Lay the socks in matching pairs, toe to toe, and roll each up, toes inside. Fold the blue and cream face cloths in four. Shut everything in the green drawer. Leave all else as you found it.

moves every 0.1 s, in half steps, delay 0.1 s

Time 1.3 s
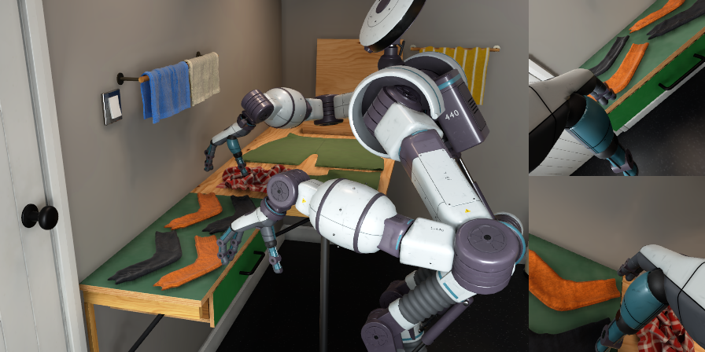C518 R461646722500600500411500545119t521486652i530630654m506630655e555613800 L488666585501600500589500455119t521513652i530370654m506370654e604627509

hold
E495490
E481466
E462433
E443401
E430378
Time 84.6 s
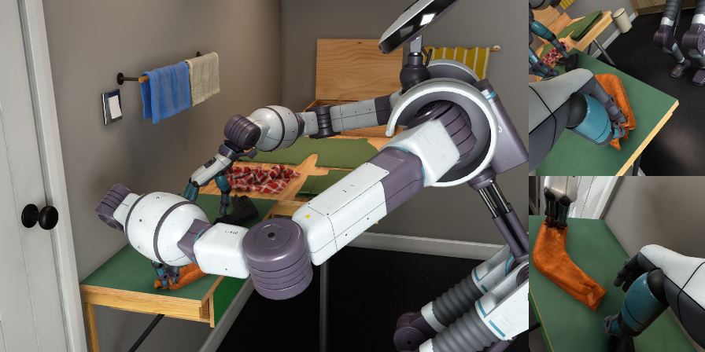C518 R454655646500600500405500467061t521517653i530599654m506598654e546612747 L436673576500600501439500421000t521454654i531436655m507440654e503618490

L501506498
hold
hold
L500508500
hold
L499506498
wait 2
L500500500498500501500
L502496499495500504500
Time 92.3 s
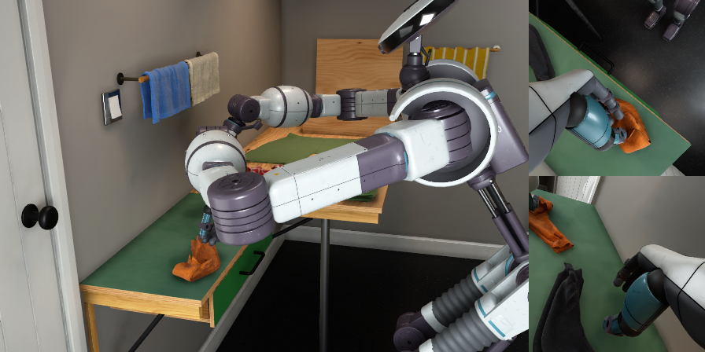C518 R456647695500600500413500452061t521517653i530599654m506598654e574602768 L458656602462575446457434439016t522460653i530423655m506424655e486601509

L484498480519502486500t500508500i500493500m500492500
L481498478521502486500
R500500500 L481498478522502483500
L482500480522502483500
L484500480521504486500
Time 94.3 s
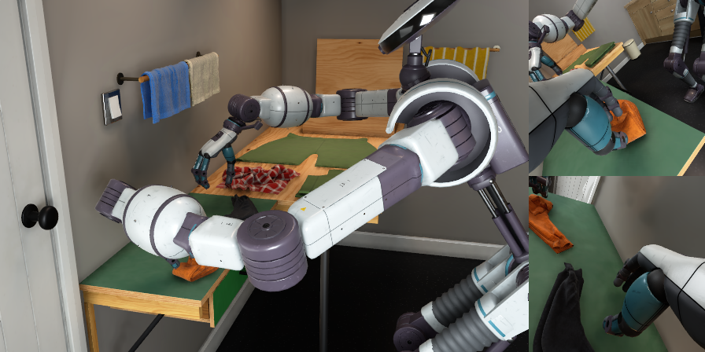C518 R456647695500600500413500452061t521517653i530599654m506598654e574602768 L444666586516597518437524426032t521468653i530416655m506416655e500615491

L499540498
L500530500502500499500
L500514500
hold
hold
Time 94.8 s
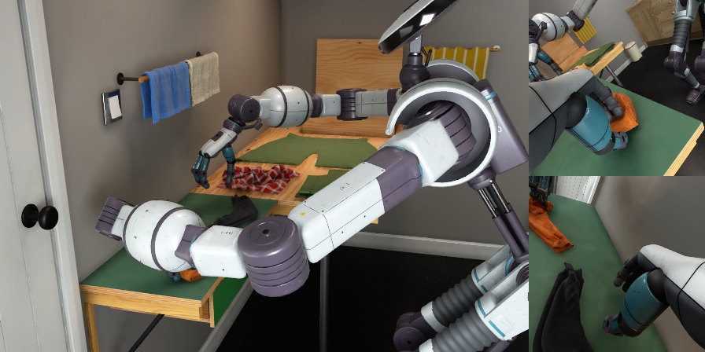C518 R456647695500600500413500452061t521517653i530599654m506598654e574602768 L444672586517597520437526427031t521468653i530416655m506416655e501618492

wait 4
Lt500499501i500503500m500502500
Lt500495501i500506500m500506500
Lt500495500i500506500
L501504502t500494500i500507500m500506500
L501502502t500494500i500507500m500506500
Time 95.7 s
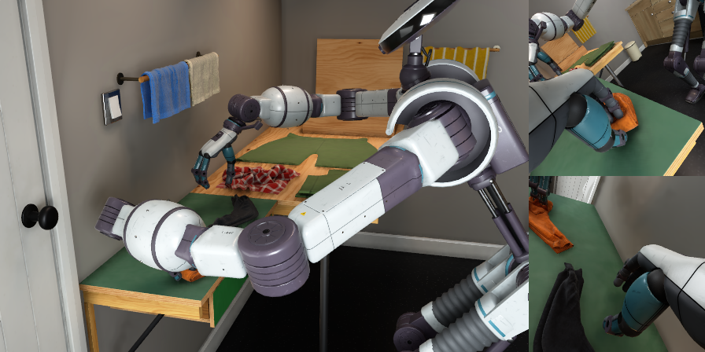C518 R456647695500600500413500452061t521517653i530599654m506598654e574602768 L444672586517597519437525427020t521463653i530423655m506422655e501618492

Li500507500m500506500
Lt500495500i500507500m500506500
L500502500t500494499i500507499m500506499
Lt500494499i500508499m500506499
L500502500t500495500i500507500m500506500
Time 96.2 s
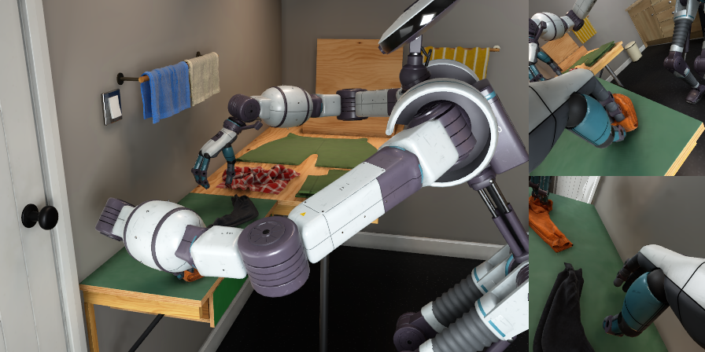C518 R456647695500600500413500452061t521517653i530599654m506598654e574602768 L444672586517597520437526427004t521456653i530432655m506431654e501618492

L500504500t500496500i500506499m500505500
Lt500494500i500506499m500506500
Lt500498499i500504499m500507499
L500504500t501485495i499512496m501505497
Lt503471489i498521491m501510495
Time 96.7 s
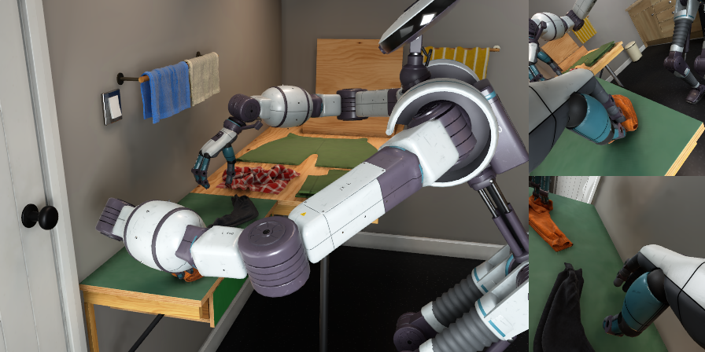C518 R456647695500600500413500452061t521517653i530599654m506598654e574602768 L444672587517597520437526427000t521456654i530435656m505436656e501618492

Lt505459483i498526488m501512493
Li498526488
hold
L500502500
L501502502
L502504501
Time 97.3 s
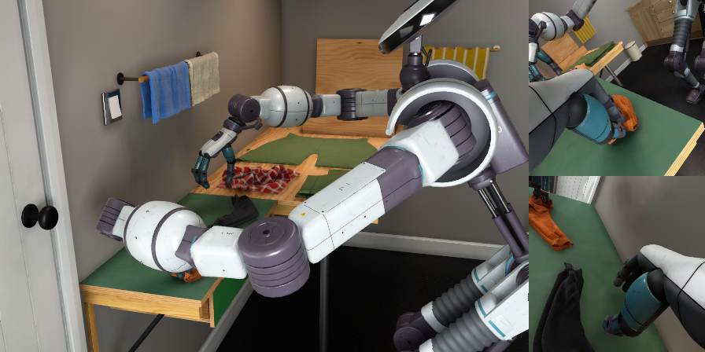C518 R456647695500600500413500452061t521517653i530599654m506598654e574602768 L444672587517597519437526427000t521454654i530435655m505440653e501618492

L502504501
hold
L501502502
hold
L502504501
L502504501
hold
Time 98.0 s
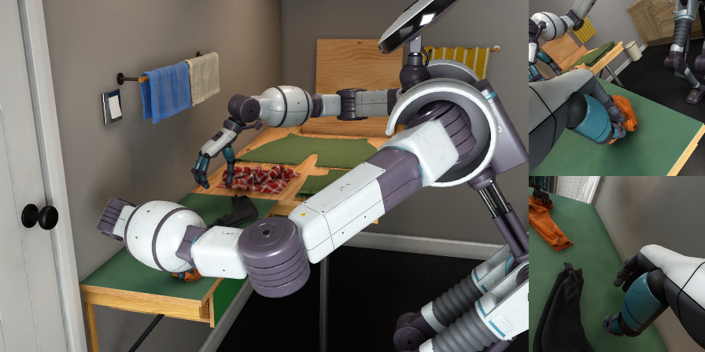C518 R456647695500600500413500452061t521517653i530599654m506598654e574602768 L444672587517597519437526427000t521454654i530435655m505440653e501618492

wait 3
L501496502498500501500
L503492503495498504500
L505488505491498507500
L508482506488498510500
L507476509485496513500
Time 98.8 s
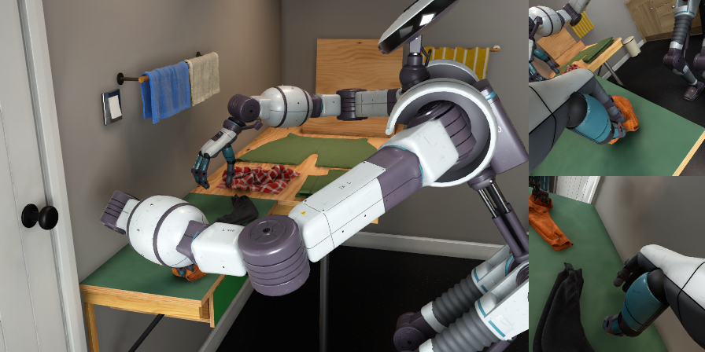C518 R456647695500600500413500452061t521517653i530599654m506598654e574602768 L445671587513598515437520425000t521454654i530435655m505440653e501617491

L507476510481496516500
L510476512480496516500
L512478513478494517500
L510478514478494517500
L510480514480494516500e488472503
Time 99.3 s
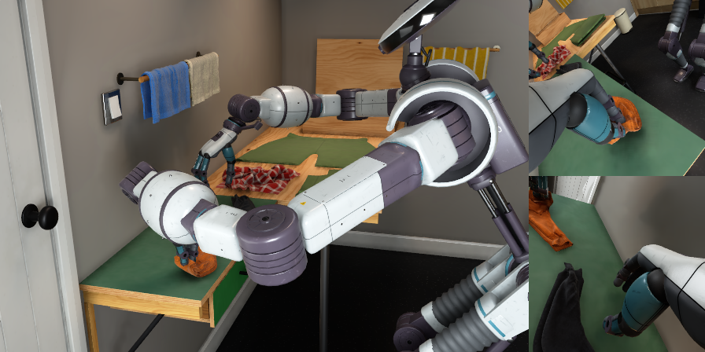C518 R456647695500600500413500452061t521517653i530599654m506598654e574602768 L447664590496600494440493420000t521454654i530436655m505440653e500610490

L512484513479494514500
L512486513477494515500
L513492515478496517500t505461482
L511494516480496516500
L507498510488496510500
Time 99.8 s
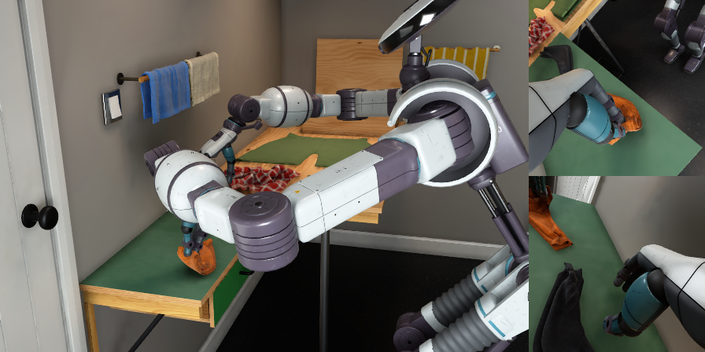C518 R456647695500600500413500452061t521517653i530599654m506598654e574602768 L449661593482595473447468422000t521454654i530436655m505440653e496605493

hold
hold
hold
hold
hold
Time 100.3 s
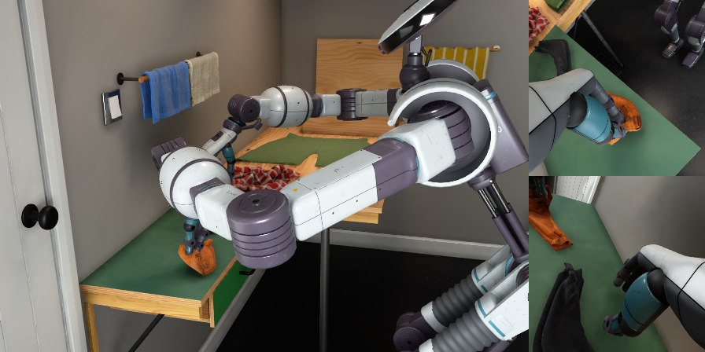C518 R456647694500600500413500452061t521517653i530599654m506598654e574602768 L449661593481594472448466422000t521454654i530436655m505440653e495604493

L504494507493498504500
L508488514486496508500
L509484518482494511500
L510484520480492512500
L510488520478492512500
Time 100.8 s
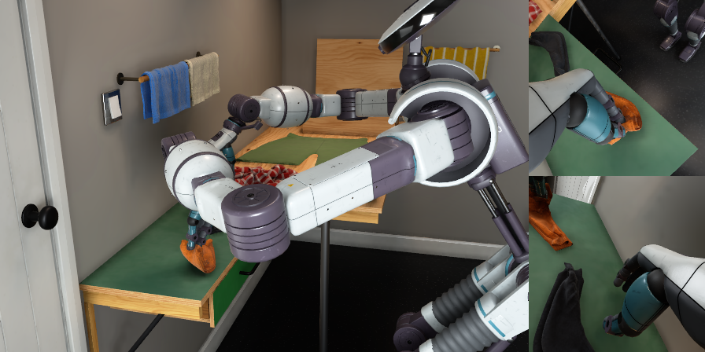C518 R456647695500600500413500452061t521517653i530599654m506598654e574602768 L451657596476588459454453425000t521454654i530436655m505440653e492602498

L510494520478492512500
L508496523478492512500
L510502522478492512500e475488544
L508504523480492510500
L508508523480492510500
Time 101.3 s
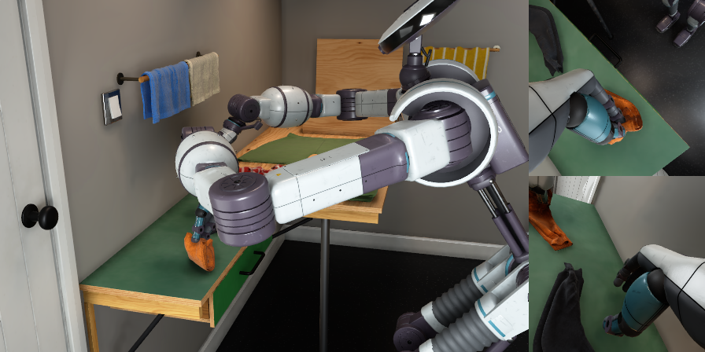C518 R456647695500600500413500452061t521517653i530599654m506598654e574602768 L453656600471576442465435432000t521454654i530436655m505440653e486600507

L506512523478490510500
L506516523478490510500
L506518523480492510500
L506522523479492508500e480486555
L503526520479492508500e479472558
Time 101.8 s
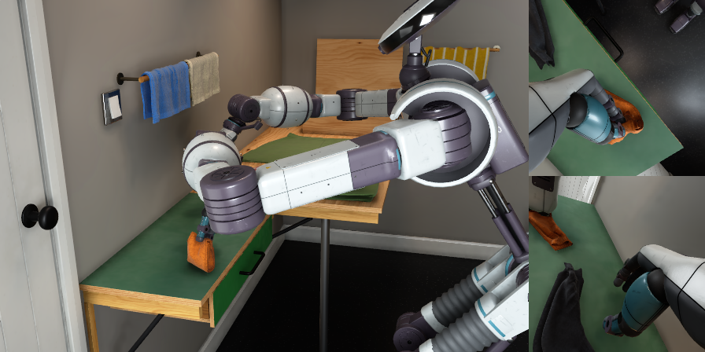C518 R456647695500600500413500452061t521517653i530599654m506598654e574602768 L455660606471559425478419446000t521454654i530436655m505440653e479599525

L501530518479492508500e481470557
L501528512485494506500e486478545
L500520508491498505500e492484529
Le497492511
L500502500500500500500
